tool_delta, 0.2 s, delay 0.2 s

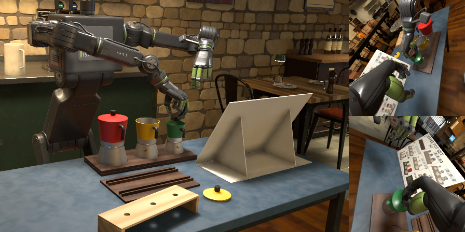R 30 415 1558, 2 100 2, 100 -2 -1, 9, tips 15 34 123, 24 57 125, 6 58 124, -10 43 56, -22 42 51. L 110 319 1712, -1 100 1, 18 -1 98, 39, tips 15 -20 124, 23 -74 125, 6 -74 125, -10 -40 66, -21 -39 60. Base. Camera 567, 2 26 97, 100 -6 0

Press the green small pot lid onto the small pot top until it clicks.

R499499497500500500491t499504499i498497499m501499500r500499500l500500500 L501500499500500500501t500500500m500499500r500500500l500500500 B500500500
